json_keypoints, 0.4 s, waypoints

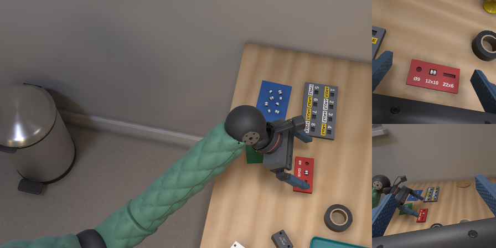R 908 -59 333, 41 91 -7, 91 -40 5, 110. L 928 280 61, 62 -36 -69, -51 -86 0, 110. Camera 511 -98 1230, 15 44 -89, 93 -37 -3
{"right": {"points": [859.5, -168.5, 341.3, 849.0, -32.9, 329.3, 967.7, -85.4, 336.4]}, "left": {"points": [853.2, 324.1, 144.5, 894.9, 224.3, 61.3, 960.7, 336.4, 61.4]}}

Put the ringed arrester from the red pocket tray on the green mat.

{"right": {"points": [859.6, -168.5, 341.2, 849.1, -32.9, 329.1, 967.8, -85.4, 336.4]}, "left": {"points": [855.8, 320.3, 132.2, 907.7, 237.8, 49.1, 953.2, 315.4, 49.1]}}
